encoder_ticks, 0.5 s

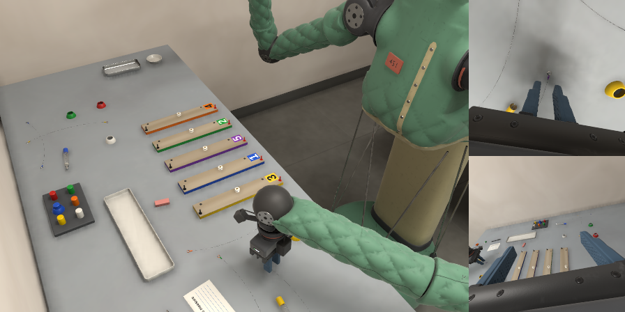R joints 5 51 52 140 -103 88 18, 494 -539 1250, 92 18 -35, 16 -98 -10, 110. L joints 61 42 -65 107 -110 103 -16, 743 188 849, -2 5 -100, -96 -28 0, 22. Torso joints 629. Base. Camera 1143 674 1765, -39 -64 -67, -85 52 -1
2110,2633,2641,3643,875,3055,2257,110,2738,2526,1313,3260,792,3218,1864,22,629,0,0,2048

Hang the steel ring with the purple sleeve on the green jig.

2110,2633,2641,3642,875,3055,2257,110,2734,2520,1311,3255,787,3215,1875,22,629,0,0,2048
